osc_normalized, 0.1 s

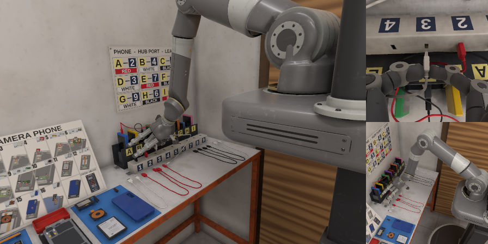R 717 -90 865, 61 1 -80, 6 100 6, 2, tips 0 -15 157, 30 126 155, 0 10 159, -30 126 156. Base. Camera -108 535 1267, 68 -68 -27, -72 -70 -4

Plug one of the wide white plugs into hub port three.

[0.000, 0.000, 0.000, 0.000, 0.000, 0.000, 1.00, 0.000, 0.000, 0.000, 0.000, 0.000, 0.000, 0.000, 0.000, 0.000, 0.000, 0.000, 0.000, 0.000, 0.000, 0.000]
